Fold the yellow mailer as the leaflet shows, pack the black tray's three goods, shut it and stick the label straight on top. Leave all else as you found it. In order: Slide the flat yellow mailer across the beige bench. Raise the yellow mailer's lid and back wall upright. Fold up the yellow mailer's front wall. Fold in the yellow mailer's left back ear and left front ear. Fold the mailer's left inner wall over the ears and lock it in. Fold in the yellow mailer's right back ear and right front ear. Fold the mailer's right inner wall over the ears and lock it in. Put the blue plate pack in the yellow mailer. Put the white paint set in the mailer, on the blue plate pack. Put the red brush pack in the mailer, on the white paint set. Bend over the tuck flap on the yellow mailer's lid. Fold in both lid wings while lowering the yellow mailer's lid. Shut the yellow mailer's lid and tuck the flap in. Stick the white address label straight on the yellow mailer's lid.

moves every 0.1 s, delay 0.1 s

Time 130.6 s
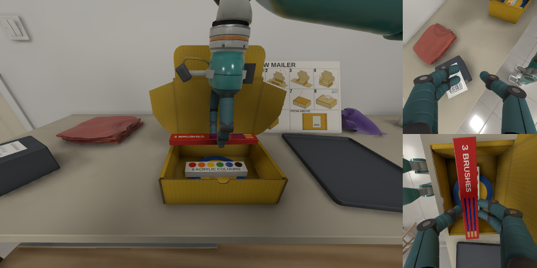C527 R512534314500600500498500600025t500479645i512521646m488522646e581487287 L394515290541577550556522420036t500527646i512474646m488475646e365490189 E500528

R500513506
R500516505
R500518504
R500520502
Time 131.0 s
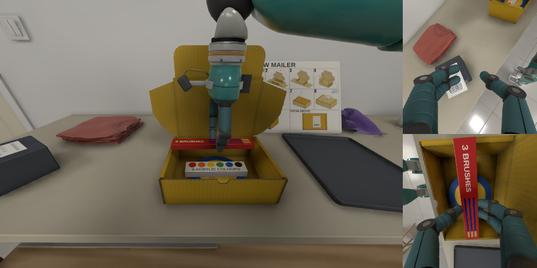C527 R512539316500600500498500600025t500479645i512521646m488522646e580490287 L394515290541577550556522420036t500527646i512474646m488475646e365490189 E500528

R500521501
R500522501
R499519500
R500513500
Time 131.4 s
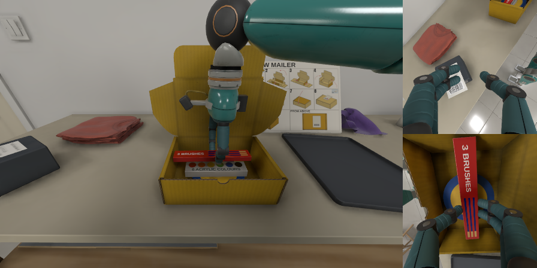C527 R512549317500600500498500600025t500479645i512521646m488522646e580494286 L394515290541577550556522420036t500527646i512474646m488475646e365490189 E500528

R500506500
hold
hold
hold
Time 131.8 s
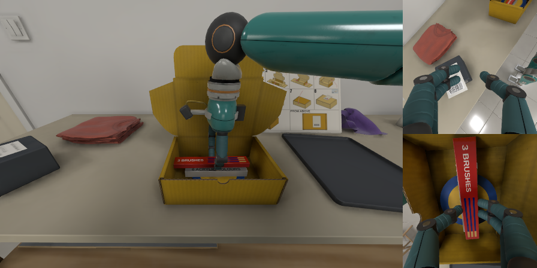C527 R512552317500600500498500600025t500479645i512521646m488522646e580496285 L394515290541577550556522420036t500527646i512474646m488475646e365490189 E500528

R500501500
R500504500t500508498i500493498
R500506500
R500505500
R500505500
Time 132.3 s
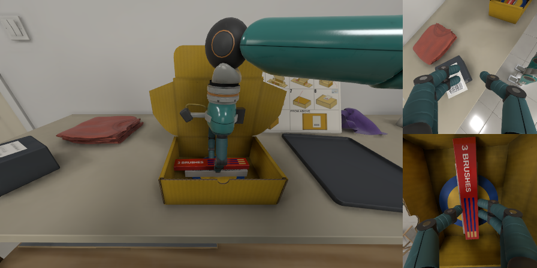C527 R512554317500600500498500600025t500479645i512521646m488521646e580497285 L394515290541577550556522420036t500527646i512474646m488475646e365490189 E500528

R500500500
hold
hold
hold
